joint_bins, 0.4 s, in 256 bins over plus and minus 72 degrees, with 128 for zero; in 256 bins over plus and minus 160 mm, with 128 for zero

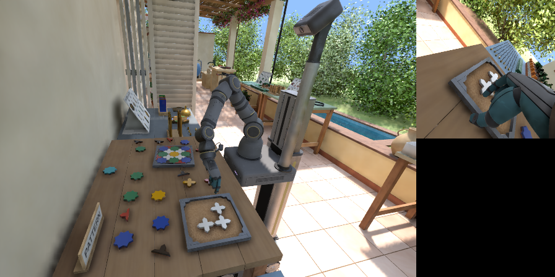R joints 27 32 65 116 9 33 -74, 349 278 57, 0 0 -100, -12 99 0, 24, tips 12 13 105, 12 65 105, 6 36 62. Torso joints 526. Base. Camera 548 849 561, -24 -87 -43, -97 24 7

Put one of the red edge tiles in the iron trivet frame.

168 116 150 149 143 117 126 77 128 128 128 128 128 128 128 128 128 128 128 128 128
